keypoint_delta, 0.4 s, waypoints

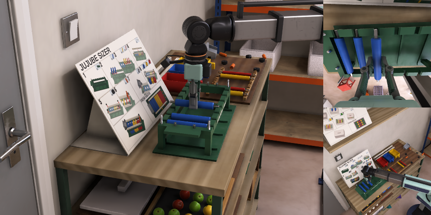R 96 566 1310, 0 100 0, 28 0 96, 20. Base. Camera 1526, 0 41 91, 100 1 0

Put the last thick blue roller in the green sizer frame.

R500513500505499520494499481 B500500500
